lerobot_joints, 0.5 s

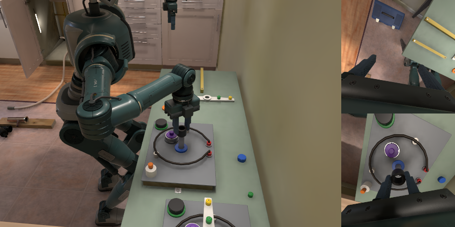R joints 111 93 -108 130 -90 93 107, 303 -375 136, 0 0 -100, 94 35 0, 34. L joints -17 113 25 106 113 -89 25, 387 402 250, 0 0 -100, 0 -100 0, 110. Torso joints 282. Base. Camera 155 -1099 741, 12 80 -59, 99 -15 0
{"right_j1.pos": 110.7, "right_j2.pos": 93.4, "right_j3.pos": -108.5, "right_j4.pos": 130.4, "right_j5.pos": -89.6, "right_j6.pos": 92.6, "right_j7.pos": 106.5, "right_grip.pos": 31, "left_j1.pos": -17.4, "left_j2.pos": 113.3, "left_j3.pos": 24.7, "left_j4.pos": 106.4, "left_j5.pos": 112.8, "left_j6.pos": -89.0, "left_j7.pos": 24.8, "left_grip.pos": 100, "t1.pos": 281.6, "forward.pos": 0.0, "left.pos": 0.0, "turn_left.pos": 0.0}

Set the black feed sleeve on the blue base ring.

{"right_j1.pos": 105.1, "right_j2.pos": 93.1, "right_j3.pos": -112.2, "right_j4.pos": 130.0, "right_j5.pos": -95.3, "right_j6.pos": 85.1, "right_j7.pos": 106.7, "right_grip.pos": 26, "left_j1.pos": -17.4, "left_j2.pos": 113.3, "left_j3.pos": 24.7, "left_j4.pos": 106.4, "left_j5.pos": 112.8, "left_j6.pos": -89.0, "left_j7.pos": 24.8, "left_grip.pos": 100, "t1.pos": 281.6, "forward.pos": 0.0, "left.pos": 0.0, "turn_left.pos": 0.0}
